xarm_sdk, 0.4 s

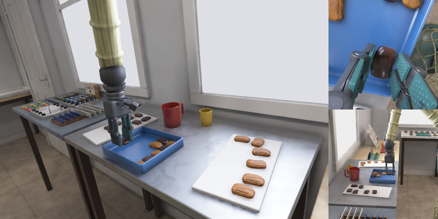R 558 -104 73, -6 1 -100, -100 0 6, 35. Base. Camera 193 -710 391, 67 68 -32, 68 -73 -12
arm.set_servo_cartesian([557.9, -103.8, 73.4, 176.6, 0.8, -90.2])
arm.set_gripper_position(267)
base.move(0.0, 0.0, 0.0)

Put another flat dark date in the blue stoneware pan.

arm.set_servo_cartesian([552.7, -161.4, 67.8, 175.7, 0.6, -89.7])
arm.set_gripper_position(254)
base.move(0.1, 0.0, 0.0)
